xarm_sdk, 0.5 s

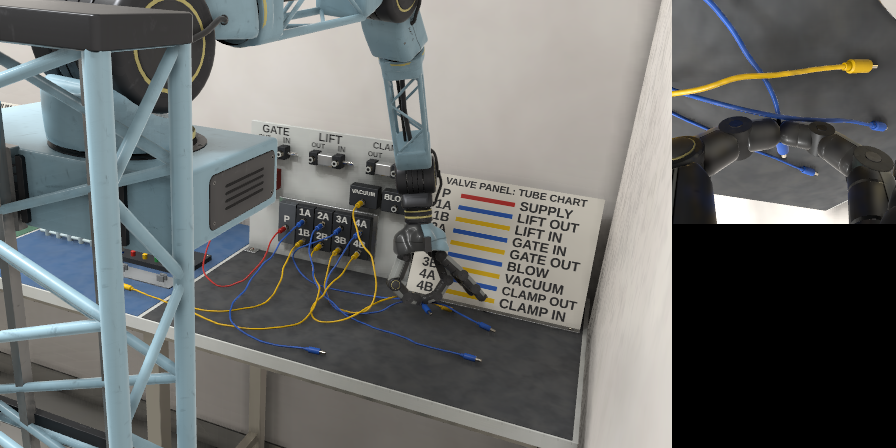R 764 -194 898, -17 -22 -96, 51 -86 10, 0, tips 0 -15 158, 30 120 161, 0 4 161, -30 120 161. Camera -487 -442 1528, 88 33 -34, 37 -93 6
arm.set_servo_cartesian([764.4, -193.6, 897.8, 174.0, 14.9, 29.1])
arm.set_gripper_position(0)
arm.move_thumb(0.0, -14.7, 158.2)
arm.move_index(30.3, 119.8, 161.0)
arm.move_middle(0.0, 4.4, 160.7)
arm.move_ring(-30.3, 120.4, 160.6)

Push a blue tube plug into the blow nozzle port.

arm.set_servo_cartesian([762.9, -193.2, 905.3, 174.1, 15.0, 29.0])
arm.move_thumb(0.0, -6.6, 154.2)
arm.move_index(30.3, 104.8, 171.4)
arm.move_middle(0.0, -8.6, 152.8)
arm.move_ring(-30.3, 105.5, 171.0)
